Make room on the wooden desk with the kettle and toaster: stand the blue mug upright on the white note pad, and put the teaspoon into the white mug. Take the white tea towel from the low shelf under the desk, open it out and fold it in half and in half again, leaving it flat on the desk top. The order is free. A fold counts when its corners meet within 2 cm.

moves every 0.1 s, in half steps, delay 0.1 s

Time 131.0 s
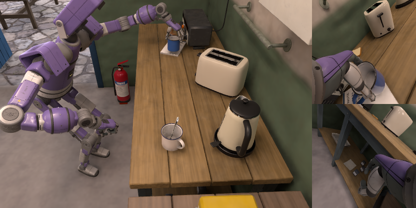C542 R431738456501600500585499552012t518528607i518566608m507543574r490540566e348665414 L528683627500600500408500540092t515510623i520399626m505408626r488409622e438661643

L499510562i500508502m500509499
L500510552
L499508538
L501504518
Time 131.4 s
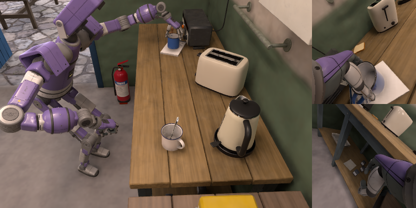C542 R431738456501600500585499552012t518528607i518566608m507543574r490540566e348665414 L528685640500600500408500540091t515509624i521399626m504407626r488409622e438660644

L499500508
hold
hold
L500502500
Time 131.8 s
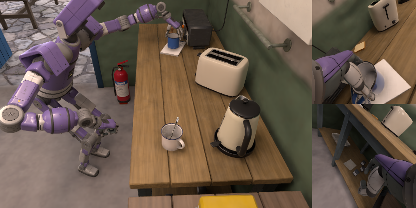C542 R431738456501600500585499552012t518528607i518566608m507543574r490540566e348665414 L528685641500600500408500540091t515509624i521399626m504407626r488409622e438660644

L500504500
L498508500
L498510498
L498510500
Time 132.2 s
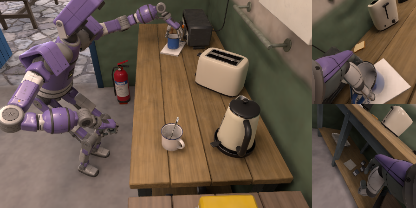C542 R431738456501600500585499552012t518528607i518566608m507543574r490540566e348665414 L528687641500600500408500540091t515509624i521399626m504407626r488409622e437660644

L498508500
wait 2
L500504500
hold
L500500500
hold
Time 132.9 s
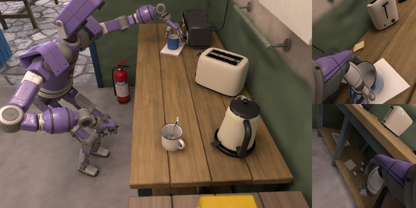C542 R431738456501600500585499552012t518528607i518566608m507543574r490540566e348665414 L528687641500600500408500540091t515509624i521399626m504407626r488409622e437660644

hold
L500500500
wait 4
Lt500479504i499508502
Lt500490502i500504501m500505500
Lt500499500i500499500m500499500
Lt501500500r500499500
Lt500501500i500498499m500498500r500498500
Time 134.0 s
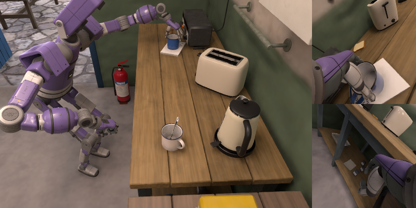C542 R431738456501600500585499552012t518528607i518566608m507543574r490540566e348665414 L528687641500600500408500540094t515511623i521398625m504406626r488409622e437660644

Lt500501500i500498499m500498500r500497500
Lt500501500i500496498m500496500r500496500
Lt500505497i500488494m500486498r500486500
Lt500511493i499482489m500483495r500478495
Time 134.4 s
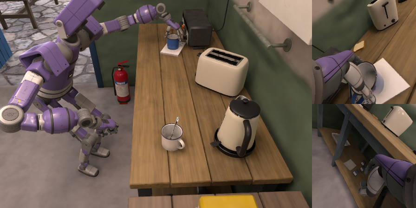C542 R431738456501600500585499552012t518528607i518566608m507543574r490540566e348665414 L528687641500600500408500540096t515516622i521396625m504401626r488403622e437660644

Lt498511493i500480486m500484495
Lt500503497i500491493m500491496
Lt501498501i501500500
Li500506505
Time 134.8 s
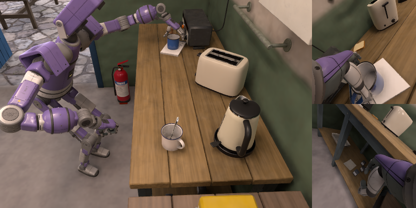C542 R431738456501600500585499552012t518528607i518566608m507543574r490540566e348665414 L528687641500600500408500540096t514524617i521378614m504385621r488385617e437661644

Li500506504
Lt501499500
Lt500499500
Lt501500500
Lt499500500
hold
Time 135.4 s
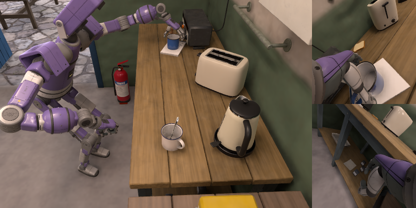C542 R431738456501600500585499552012t518528607i518566608m507543574r490540566e348665414 L528687641500600500408500540096t516521618i521385618m504385620r488385617e437660644

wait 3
L500498500
L498490500
L496476498
L490462495500502500500
L479454492
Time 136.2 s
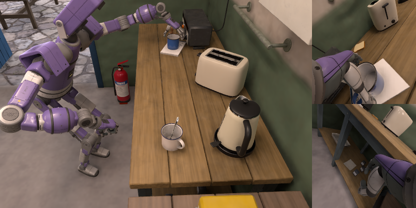C542 R431738456501600500585499552012t518528607i518566608m507543574r490540566e348665414 L527684641500600500408500540096t515521618i521385618m504385620r488385617e437659645

L456458492500506500500
L432468495500512500500
L416480491500520500500e397386554
L411490489500522502500e395354536
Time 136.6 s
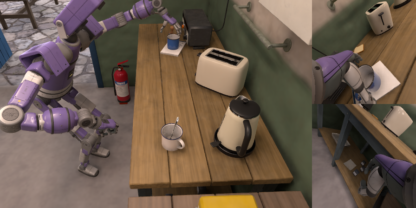C542 R431738456501600500585499552012t518528607i518566608m507543574r490540566e348665414 L517677639501600501411500546096t515521618i521385618m504385620r488385617e424647653

L406498494498518502500e400380518
L400502494498520502500
L394500496496522500500t500497502i500502502m500504502r500503502
L390500493498524502500t500492505i500508505m500509505r500509505
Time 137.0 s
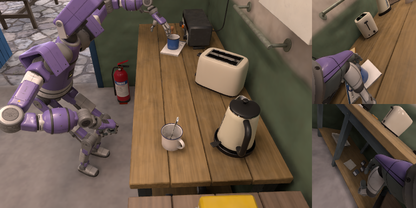C542 R431738456500600500585499552012t518528607i518566608m507543574r490540566e348665414 L497676638500600501419500558096t515521618i521385618m504385620r488385617e403627655

L386500491498526502500t500489506i500511507m500512505r500512505
L389500489498524502500t500489504i500513505m500512503r500512503
L386500491498524502500t500488503i500513503m500512501r500511501
L385500489500524502500t500491501i500512501m500512500r500512500
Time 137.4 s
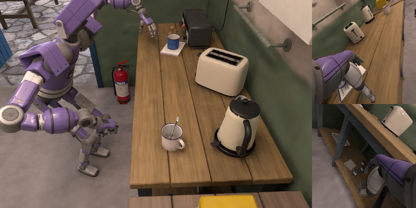C542 R432738456500600500585499552012t518528607i518566608m507543574r490540566e348665414 L474676636500600500430500571096t515510624i521399626m504398625r488398622e384624655

L387500489500524502500t500495501i500506499m500512500r500512500
L389500489500524502500t500498500m500512500r500512500e409530485
L389498489498524502500t500494500i500506499m500512500r500512500e411562489
L393500489498524502500t500489500i500510500m500512500r500512500e419584489
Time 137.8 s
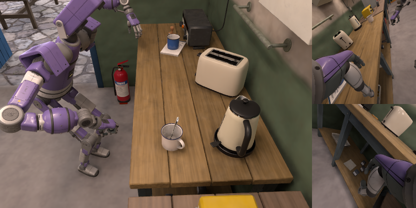C542 R431738456500600500585499552012t518528607i518566608m507543574r490540566e348665414 L451676633500600500443500582077t515503625i521408626m504413625r488412622e365629652

L398500492500522500500t500490500i500511500m500512500r500512500e427588484
L424502494500516502500t500490500i500510500m500505500r500505500e451572486
L450500496500512502500t500490500i500511500m500505500r500505500e477554492
L478500498t500490500i500505500m500503500e490526497
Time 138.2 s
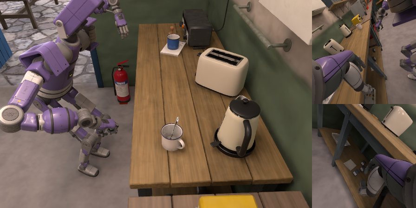C542 R431738456501600500585499552012t518528607i518566608m507543574r490540566e348665414 L433676632501600500453500588054t515492625i521420626m504425625r488424622e354642649

Lt500490500i500505500e498508500
Lt500497499i500504499m500502499
Lt501492498i500508498m500503499
L500500500t500499500i500501500m500501500
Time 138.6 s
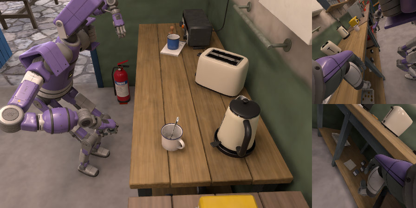C542 R431738456501600500585499552012t518528607i518566608m507543574r490540566e348665414 L431676631500600500456500590038t515481625i521427626m504428625r488427622e353646649

Rt500497504i499504506m499500505r500499502 Lt500493499i500502500m500501500
Rt500486514i499517515m499505523r500499516 Lt501488498i500504499m500502499
Rt500473517i501532516m498528544r498514542 Lt501483496i500508498m500504499
Rt499466512i502531510m498551545r498544553
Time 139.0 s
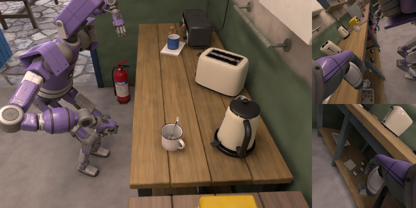C542 R431738456501600500585499552025t518521616i516577620m507544588r490538575e348665414 L431676631500600500456500590024t516471623i521433624m504430624r488427622e353645649

Rt500472503i505519502m496556527r498559539
Rt498485499m501534508r499553515
Rt498494499i502504499m501519500r500526501 Lt500499500
Rr500513498
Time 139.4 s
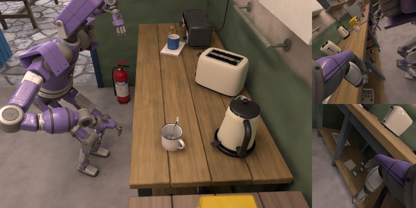C542 R431738456501600500585499552096t517489623i521602625m503600625r487598623e348665414 L431676631500600500456500590011t516461620i521438623m504433624r488427622e353645649

Rr500506499 Lt499514504i500493502m500498501r500503500
Lt499518504i500490502m500495501r500501500
Lm500495501
R500504500 L500504500r500499500
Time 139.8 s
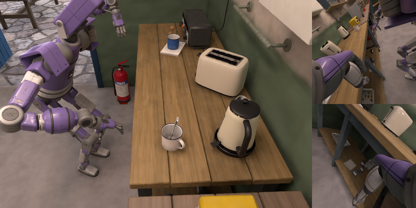C542 R431738456501600500585499552096t515488623i521606624m504607626r487607622e348665414 L431676631500600500456500590029t515474624i521431625m504430625r488428622e353645649

R500510500e500512500 L500510500e500504498
R500518500e500520500 L500518500e500508496
R498526500500500502500e500528500 L500524500e500514496
R500532500e500532500 L500532500e500522496
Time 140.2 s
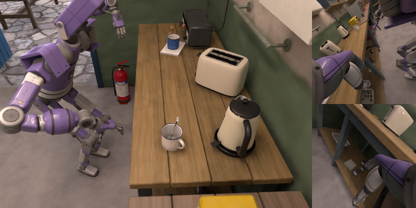C542 R431741456500600500585500552096t515488623i521606624m504607626r487607622e348669414 L431678631500600500456500590036t515479624i521428625m504428625r488428622e353647648

R500542502e502538500 L500542500e498526494
R500548500e502542500 L500548500e498528494
R500546500e502540500 L500544500500500502500e500530494
R500540500e502536498 L500538500e502532494
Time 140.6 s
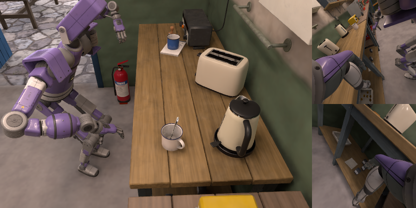C542 R431750456500600500585500552096t515488623i521606624m504607626r487607622e348677415 L431687631499600500456500590036t515479624i521428625m504428625r488428622e353653647

R502538500e502536498 L502540500e502538494
R500540500e502538498 L502542500e502546494
R500546500e502540498 L500546500e504562496
R500544500e502538498 L500540500e504566496
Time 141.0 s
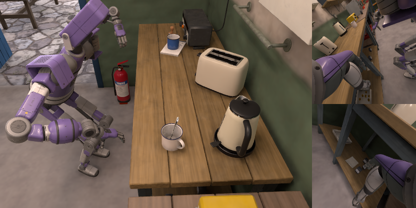C542 R431759456500600500585500552096t515488623i521606624m504607626r487607622e349685414 L431696631499600500456500590036t515479624i521428625m504428625r488428622e353663646

R500540500e504534496 L500538500e506564496
R500540500e504536496 L500540500e508568497
R500544500e504538496 L500544500e508574497
R500544500e504536496 L502544500e510572497
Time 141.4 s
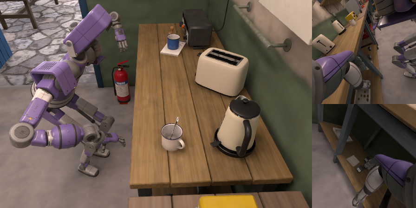C542 R431767456500600500585500552096t515488623i521606624m504607626r487607622e349691414 L431703631499600500456500590036t515479624i521428625m504428625r488428622e354673645

R500542500e506534496 L502542500e510570497
R500540500e506534496 L500540500e512568495
R500542500e506534494 L500540500e512572495
R500544500e508536495 L500544500e514576495
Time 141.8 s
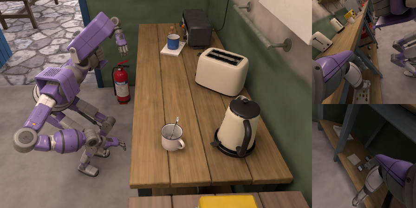C542 R431777456500600500585500552096t515488623i521606624m504607626r487607622e350700412 L431713631499600500456500590036t515479624i521428625m504428625r488428622e357692644

R502544500e508534495 L500546500e516578495
R500538500e508530495 L500538500e514566495
R500538498e508528495 L500538500e516566495
R500544500e508532495 L500542500e517570493
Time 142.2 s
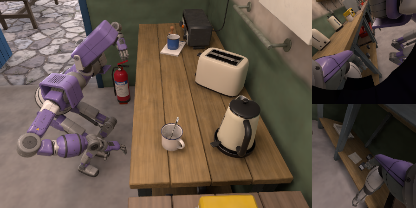C542 R431785456500600500585500552096t515488623i521606624m504607626r487607622e352707411 L431722631499600500456500590036t515479624i521428625m504428625r488428622e360707643

R502540500e510530495 L502540500e516566495
R500540500e510528495 L500540500e517566493
R500538500e511524493 L500538500e516564495
R502536500e511524493 L500538500e516560495
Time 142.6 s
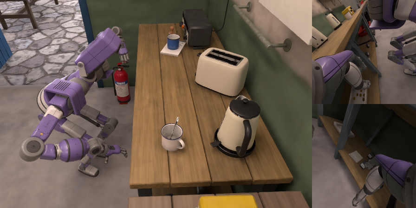C542 R431793456500600500585500552096t515488623i521606624m504607626r487607622e354711410 L431730631499600500456500590036t515479624i521428625m504428625r488428622e363718642

R500544500e513528493 L500544500e519568493
R500548500e515530493 L500546500e521572494
R500544500e515526493 L500546500e521572494
R498544500e514524495 L500544500e521570494
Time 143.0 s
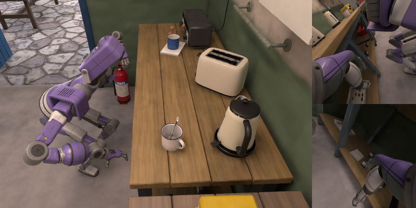C542 R432803456500600500585500552096t515488623i521606624m504607626r487607622e357718409 L431740631499600500456500590036t515479624i521428625m504428625r488428622e368735640

R500544500e514526495 L500544500e521568494
R500542500e512528495 L500542500e519562493
R500536500e510526497 L500536500500500500500e514550495
R500532500e510522497 L502530500e510538497
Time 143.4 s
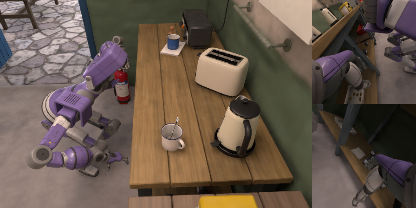C542 R431812456500600500585500552096t515488623i521606624m504607626r487607622e360724408 L431749631499600500456500590036t515479624i521428625m504428625r488428622e372748639

R500530500e510520497 L504526498e508530499
R500526500e508516499 L504520498e506522500
R500518500500500498500e504514498 L502512498e502512500
R500510500e502508500 L502506500e502506500
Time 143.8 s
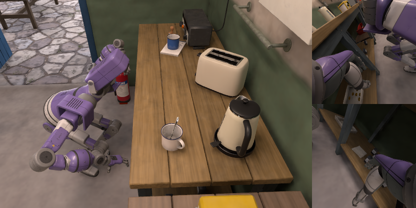C542 R431817456500600500585500552096t515488623i521606624m504607626r487607622e361727407 L432753631499600500456500590036t515479624i521428625m504428625r488428622e373752639

hold
hold
R500502500
hold
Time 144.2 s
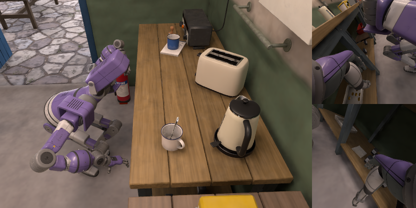C542 R432818456501600500585499552096t515488623i521606624m504607626r487607622e361728407 L432754631499600500456500590036t515479624i521428625m504428625r488428622e373753639

hold
hold
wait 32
R509508509t500507501i500493501m500496500r500497500
R520518520t500513501i500487501m500491500r500491500
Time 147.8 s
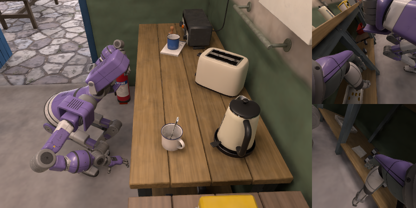C542 R432819457500600500585500552096t515489623i521604625m504606626r487606622e361730407 L432754631499600500456500590036t515479624i521428625m504428625r488428622e373753639

R539532535t500515501i500485501m500488500r500488500
R554544548t500513500i500488500m500489500r500488500
R563548559500502500500t500513500i500488500m500488500r500488500
R567550564t500506500i500490500m500488500r500488500
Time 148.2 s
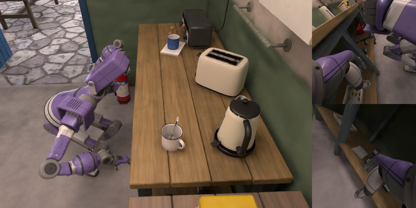C542 R442827466500600500585500552068t515507624i521587625m504592626r487592622e361761414 L432754631499600500456500590036t515479624i521428625m504428625r488428622e373753639

R571548570500508498500t500507500i500495500m500489500r500489500
R571544570500512496500i500498500m500495500r500495500
R572542572502516496500t500501500i500499500m499500500r500497500
R571540570502518494500t500506500i500496500m500500499
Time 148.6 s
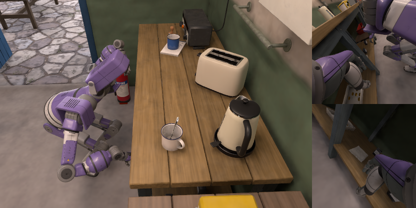C542 R455836479501600501588499547054t515513624i521581625m504582626r487582622e369781426 L432754631499600500456500590036t515479624i521428625m504428625r488428622e373753639

R571540570500518494500t500501500i500499500m500499500
R570540572500518494500t500506500i500497500m500496500
R573540570502518496500t500498500i500502500m500498500
R571540568502516496500
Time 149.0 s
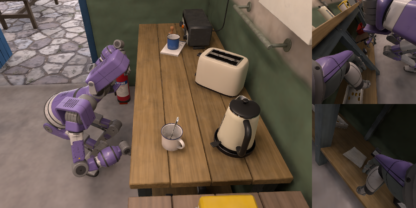C542 R470844493504600501594496535048t515516624i521578626m504581625r487581622e380797444 L432754631499600500456500590036t515479624i521428625m504428625r488428622e373753639

R571540562500512496500e558526575
R570540552500508496500
R573540544
R569540538
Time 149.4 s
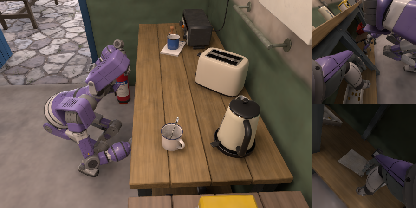C542 R485853505506600502596494527052t515514624i521580626m504580625r487581622e392803460 L432754631499600500456500590036t515479624i521428625m504428625r488428622e373753639

R568538534
R562536529
R548526524
R531518517
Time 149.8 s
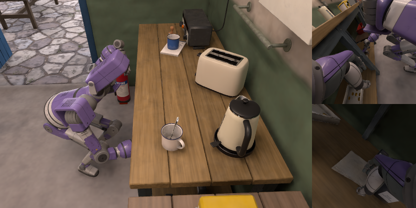C542 R500861513506600502596494527052t515514624i521580625m504580625r487581622e408802473 L432754631499600500456500590036t515479624i521428625m504428625r488428622e373753639

R513508507
hold
hold
hold
R502506498500502500500
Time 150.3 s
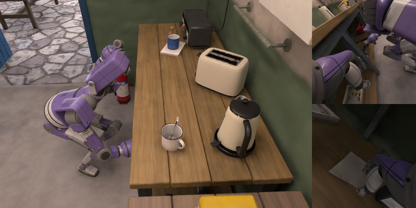C542 R502862514506600502596493527052t515514624i521580625m504580625r487581622e410801474 L432754631499600500456500590036t515479624i521428625m504428625r488428622e373753639

R504512498
R508518501500504500500
R508520501
R506518500
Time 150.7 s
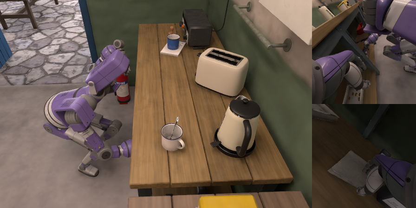C542 R503865514506600502596493526052t515514624i521580625m504580625r487581622e410801475 L432754631499600500456500590036t515479624i521428625m504428625r488428622e373753639

R506514500500502498500
hold
hold
hold
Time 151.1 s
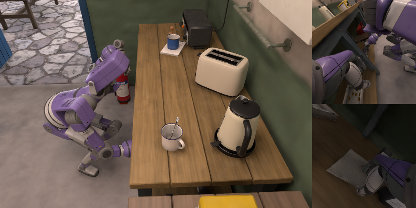C542 R504867514507600502597493525052t515514624i521580625m504580625r487581622e411801477 L432754631499600500456500590036t515479624i521428625m504428625r488428622e373753639

hold
R500504500
R500508500
R500510500
R500508500
R500508500
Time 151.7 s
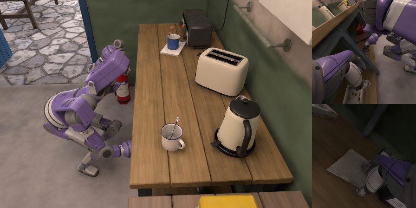C542 R504868514507600501597493524052t515514624i521580625m504580625r487581622e412801478 L432754631499600500456500590036t515479624i521428625m504428625r488428622e373753639

R500508500
R500506500
hold
hold
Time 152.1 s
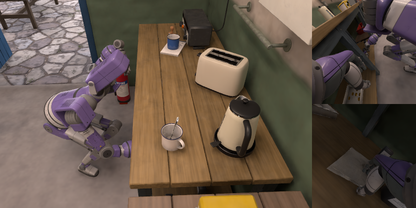C542 R504870514507600501597493525052t515514624i521580625m504580625r487581622e412801478 L432754631499600500456500590036t515479624i521428625m504428625r488428622e373753639

hold
Ri500499500m500499500r500495500
Rt500506500i500497500
Rt500502500i500498500m500498500r500498500
Rt500504500i500498500m500499500r500499500
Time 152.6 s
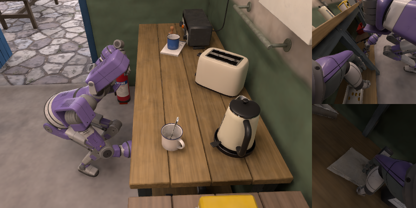C542 R504870514507600502597493525049t515516624i521579626m504580625r487577622e412801478 L432754631499600500456500590036t515479624i521428625m504428625r488428622e373753639

Rt500512498i500493499m500495499
R500504500t499500500i500499500m500500501
R500508500t500507499i500495499m500497500
R502510500t500494501i500502501m500500501
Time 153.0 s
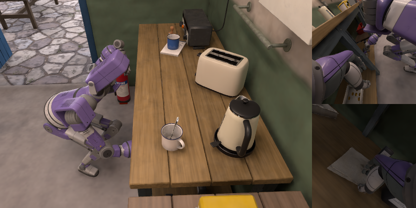C542 R504871514507600502597493524040t515522624i521575625m504577625r488577622e412801478 L432754631499600500456500590036t515479624i521428625m504428625r488428622e373753639

R502506500t500501500i500497500m500495500r500495500
Rt500502500i500499500m500499500r500494500
R498506500t501512498i500493499m500497499r500494500
R498508500t502521495i500489498m500495498
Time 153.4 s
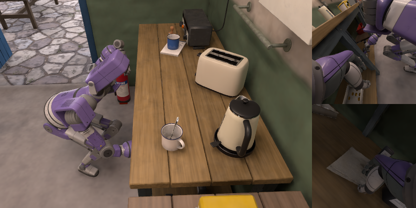C542 R504871514507600502597493525036t515522624i521572625m504574625r488571622e413800479 L432754631499600500456500590036t515479624i521428625m504428625r488428622e373753639

Rt502520495r500498500
R498506500t501511497m500495499r500497500
R498508498t500500501i500498500m500497501r500496500
Rt499494503i500500501m500499501r500496500
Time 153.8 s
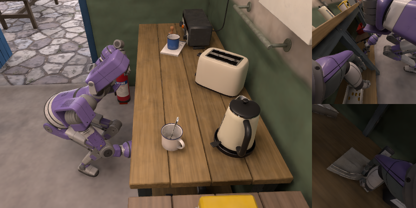C542 R504872514508600502597492525012t517540620i521564624m504569624r488568622e413800479 L432754631499600500456500590036t515479624i521428625m504428625r488428622e373753639

R498508498500500502500t499493503i500501501r500496500
R496510498t499494502m500500501r500497500
Rr500497500
Rt499494502i500502501
Rt499494502r500499500
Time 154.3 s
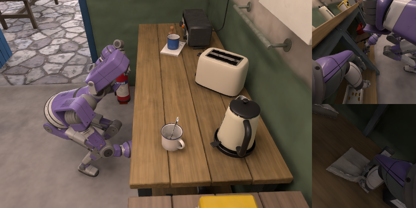C542 R505872514508600502597492525015t516536622i521564625m504567625r488563622e413800479 L432754631499600500456500590036t515479624i521428625m504428625r488428622e373753639

Rt499493502i500503501r500502500
Rt499495502i500499501m500497501r500501500
hold
R496510498m500496501
Rt500502500i500497499m500498499r500496500
Rt501510497i500493497m500496498
Rt501512497i500493498r500496500
